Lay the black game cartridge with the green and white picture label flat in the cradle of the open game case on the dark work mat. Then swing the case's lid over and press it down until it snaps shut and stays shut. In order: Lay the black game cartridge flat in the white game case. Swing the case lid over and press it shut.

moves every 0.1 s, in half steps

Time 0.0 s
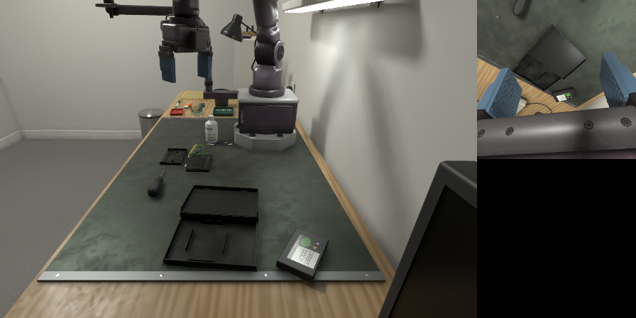C527 R472530411495600500565503576094e513452468

hold
hold
R503502494497502500500
R505506486496506499500
R507508477493512499500
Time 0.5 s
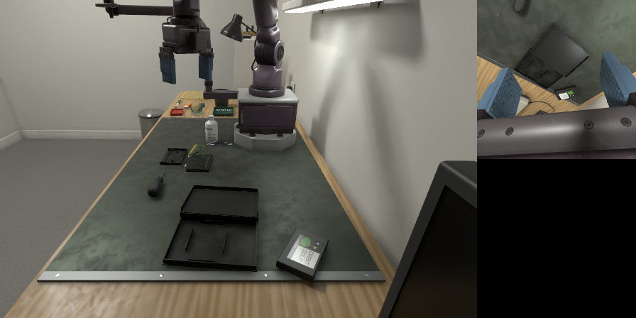C527 R473531409496600498568505573094e513452467

R508510467490516499500
R511514458487520499500
R516518450484524496500
R520520442481530494500
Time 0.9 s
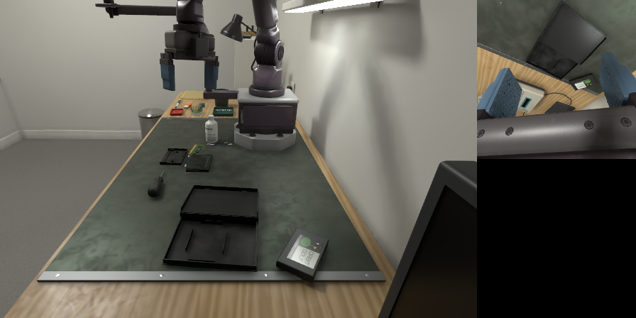C527 R475534400496599490577510563094e513453464

R526522437480534492500e488512478
R529522429477538490500
R533524425475544486500
R538524420475548480500
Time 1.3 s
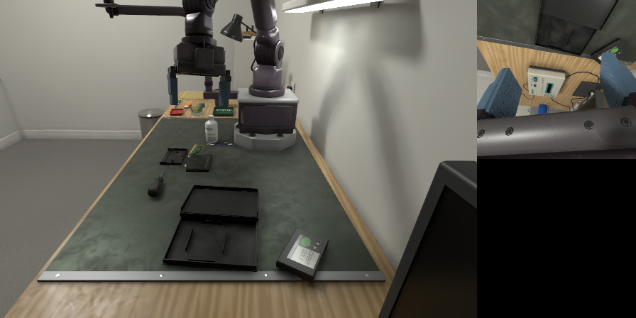C527 R483539383500596472595509531094e511456458

R542524419475552477500e489520468
R547524416473556473500e489522468
R550526416472558469500e491524465
R553524416473562464500e496526463
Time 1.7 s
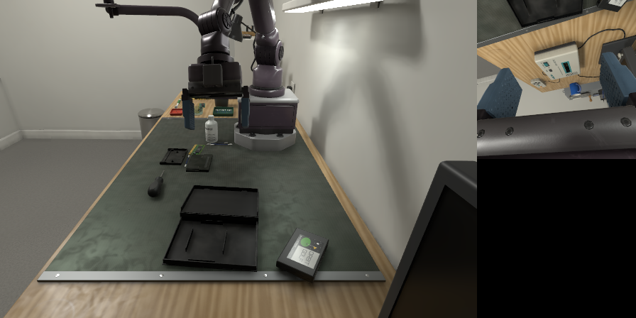C527 R494545365504588453599489489094e509461450

R555524420474564457500e497528462
R557524422474566452500e497530462
R556524427477568449500e497534462
R555524431478570444500e500536462
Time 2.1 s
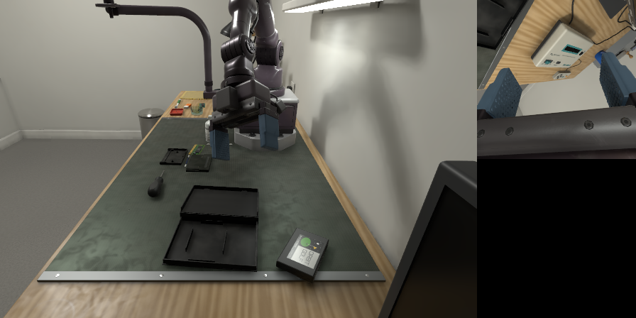C527 R506550349506577436571452449094e509468442

R552524437479570440500
R550526445480570439500
R546528453482570437500e501538466
R542528460482570434500e503540467
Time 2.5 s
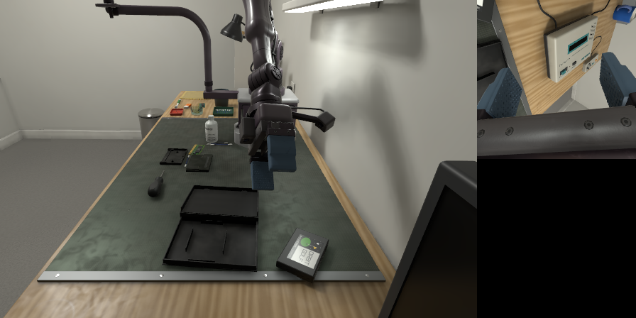C527 R517556338502565424508424435094e510476434

R540530466482570434500
R536532473484568437500e506542470
R530536482486566438500e509540473
R526536489486564438500e510540474
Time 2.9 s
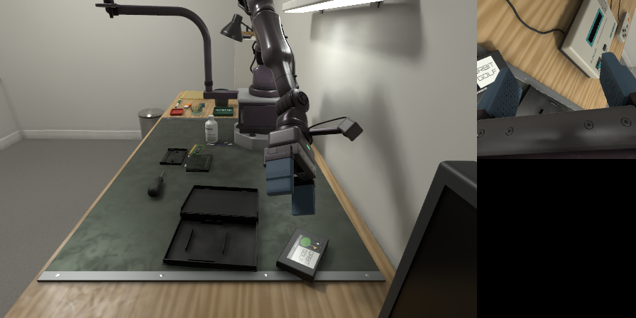C527 R524564332491558419442431457094e512485427

R524538495486562441500e510538477
R521538500486560447500e512538478
R519538506488556451500e512536481
R517538511490552455500e512532484
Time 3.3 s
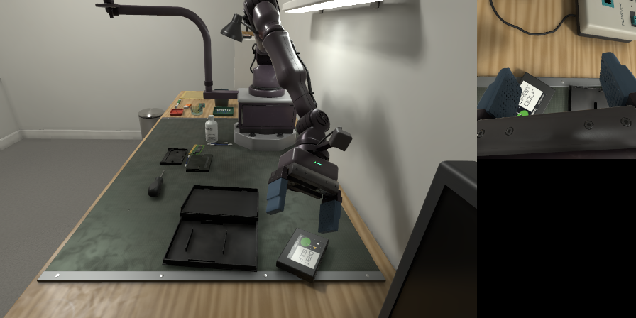C527 R529572333478557421409459496094e515493422

R515536514488550459500e511532485
R511534515489548465500e509530487
R511532515490542469500e509526490
R511526515492536473500
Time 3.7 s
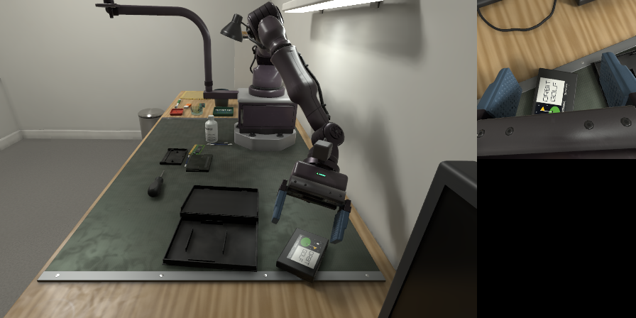C527 R531579336467559426406485530094e517500420

R508524515493532478500
R506522514495526482500
R505516513495522487500
R502512510495516490500
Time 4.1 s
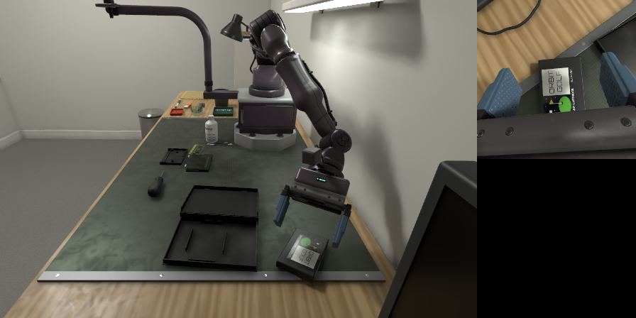C527 R532584339460561431413498549094e518504418

R503506506498510493500
hold
hold
R500502500
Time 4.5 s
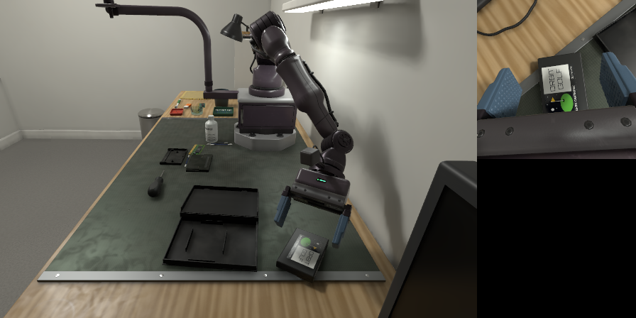C527 R533584340460561432414500551094e519505418

hold
hold
R500514500
R501528501500500500495
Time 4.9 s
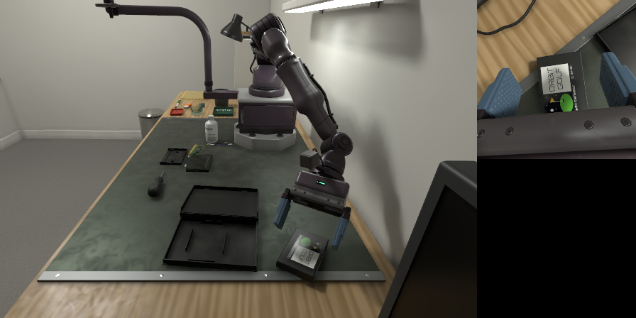C527 R533586340459561432414500551094e519506418

R501534501
R500532500500500500492
R499530501
R501524501
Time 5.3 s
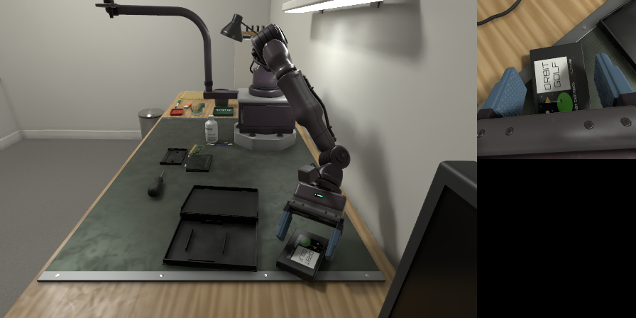C527 R533593340459561432414500551082e520511417

R500514500
R500504500
hold
R500500500500500500460
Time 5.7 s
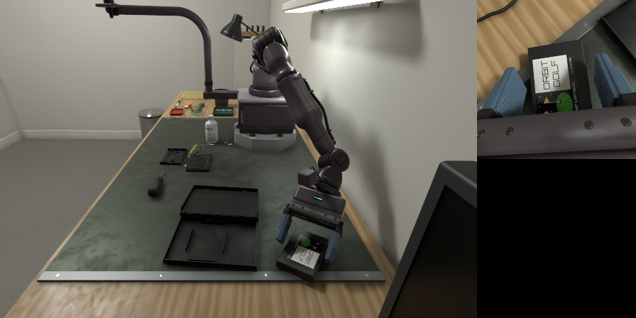C527 R533594340459561432414500551080e520512417

R500500500500500500460
R500500500500500500460
R500500500500500500490
R500500500500500500490
R500500500500500500490
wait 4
R500474500
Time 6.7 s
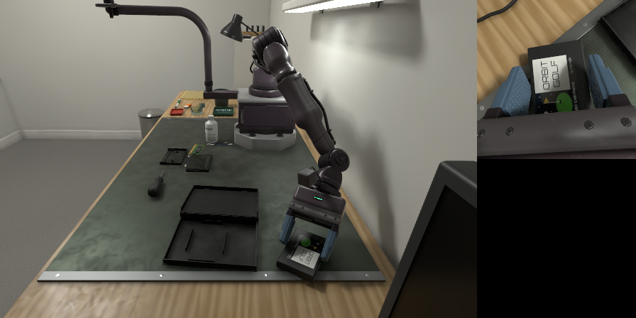C527 R533594340459561432414500551068e520512417

R497448500
R480432501500494500500
R456434506500488500500
R431458510500480500500
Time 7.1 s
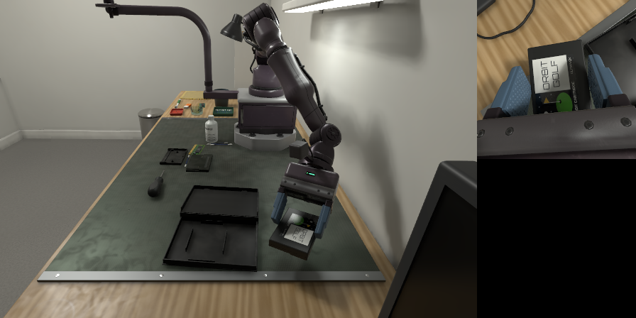C527 R527580341464561429411500545068e515501420

R409484514500474500500
R397498517500472500500
R397500517500472500500
R399500519500472500500
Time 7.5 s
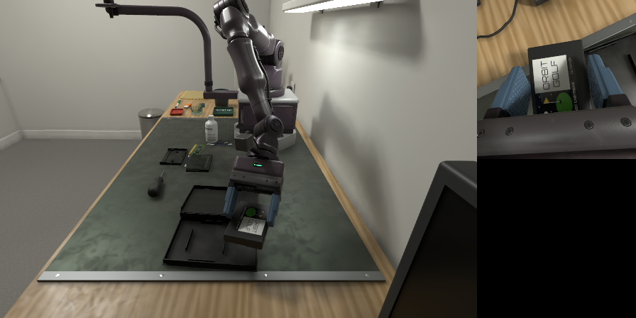C527 R507580344478561424404500528068e498495428

R400500517500472500500
R413510515500476500500
R430524512500480500500
R461536507499488501500
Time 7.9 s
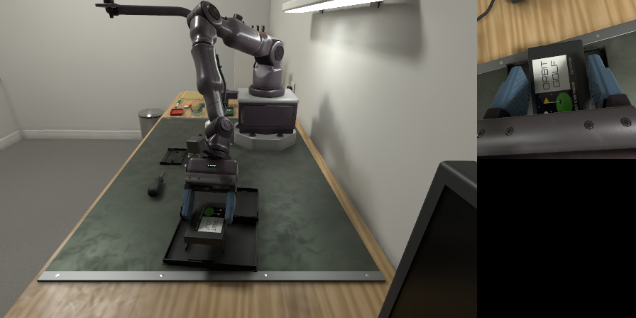C527 R488582347492562422400500510068e481499437

R487540502
R500526500
hold
hold
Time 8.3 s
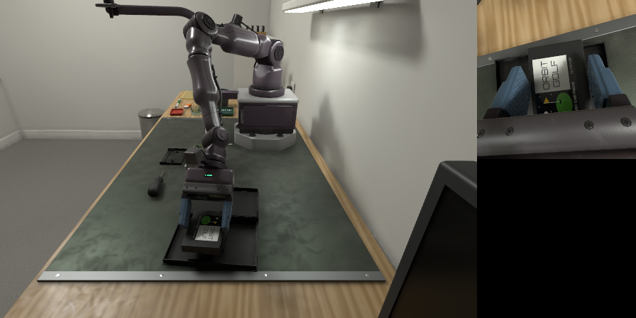C527 R487587347493561421400499508068e478505437

R501506501506500505500
R502510504512500511500
R502510504513500512500
R502508504510500512500
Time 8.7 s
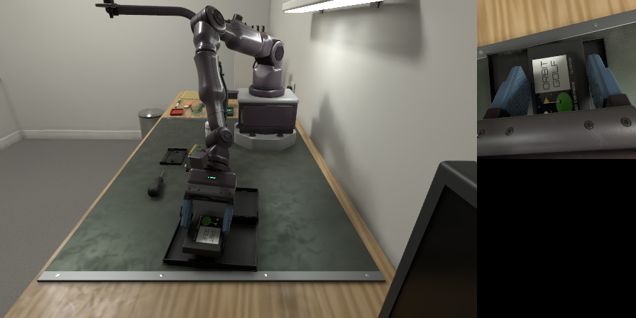C527 R487590348489566426401491508068e483502434

R500510503
R500512500
R503510497
R505506494
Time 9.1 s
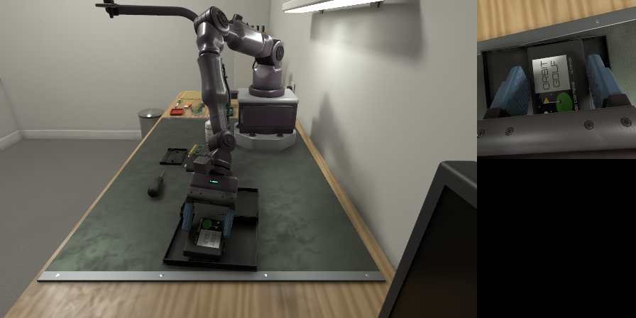C527 R488592347487567427401489508068e485502432

R504508496497500494500
R500510500491500489500
R497510503488500486500
R497508503488500489500
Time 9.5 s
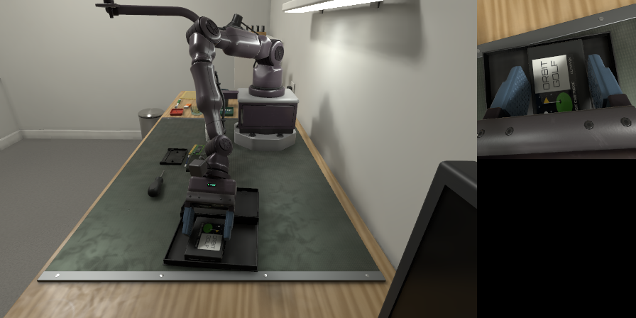C527 R488593347491563423400496508068e480508435

R496504502493500493500
hold
hold
hold
R500502500500500500512
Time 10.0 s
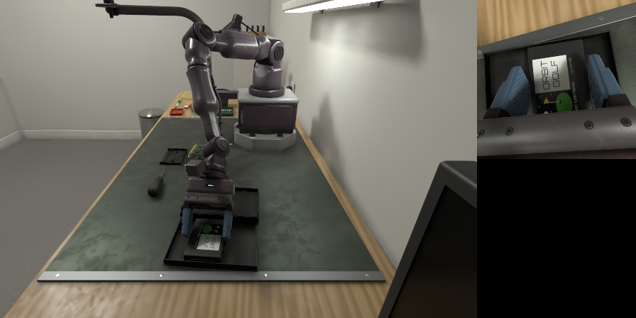C527 R487594347494561421400500508068e477511437

hold
hold
hold
R500486500500500500504
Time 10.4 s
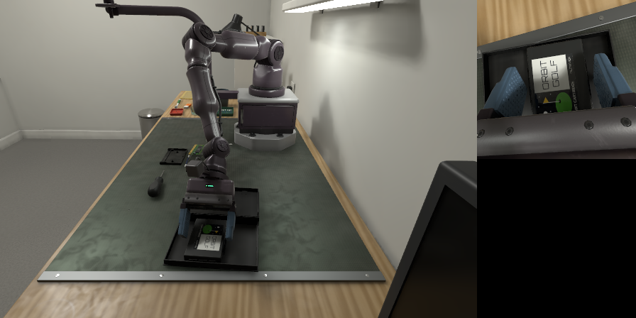C527 R487594347494561421400500508080e476511437

R500462500
R500436500500500500506
R500418500
R500418500500500500504
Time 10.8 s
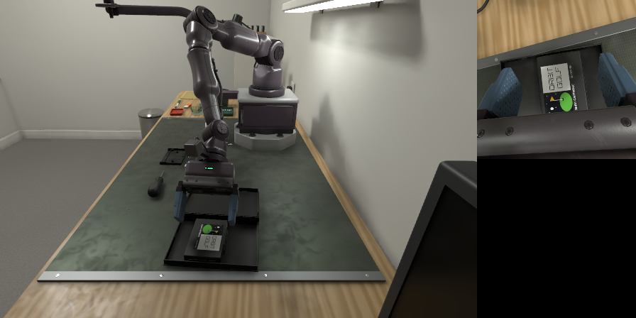C527 R487581348494561421400500508090e478500439

R501432499
R501456499
hold
R500498500
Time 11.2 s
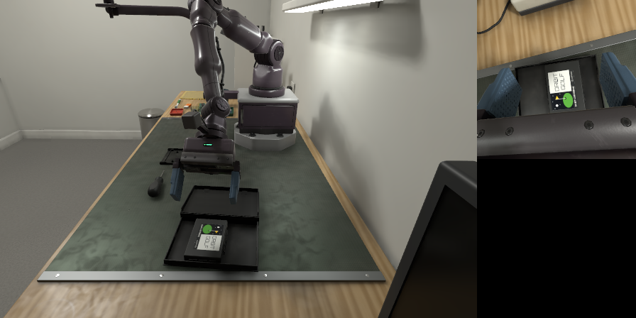C527 R487571347494561421400500508094e481491441

R500500500
hold
hold
R504502498499500504500
R513504495498500511500
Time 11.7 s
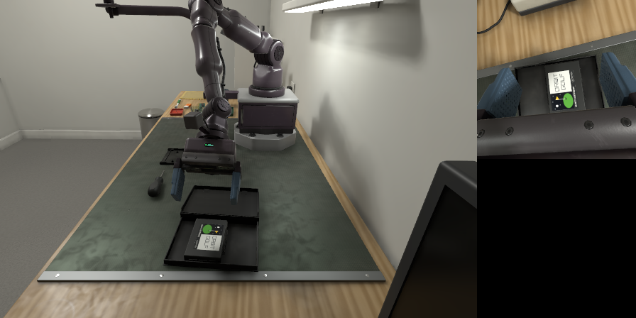C527 R488571347493561421400499508094e481491440

R522506493497498519500
R528508493497498524500e523504478
R535510494497500533500e524508473
R540512501499500540500e530512470
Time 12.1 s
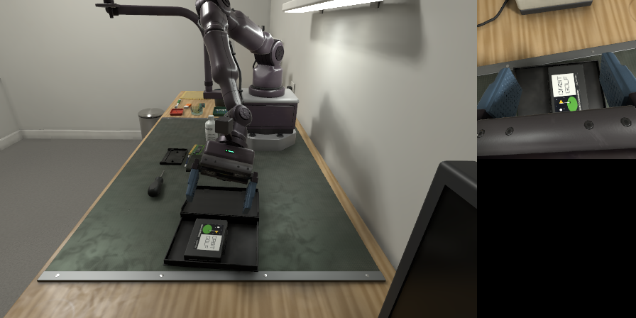C527 R495573346481556419403477508094e486492436

R544512508501500544500e534512469
R546512515504500549500e540514469
R546512523508500556500e544514467
R544510535511502559500e547514467
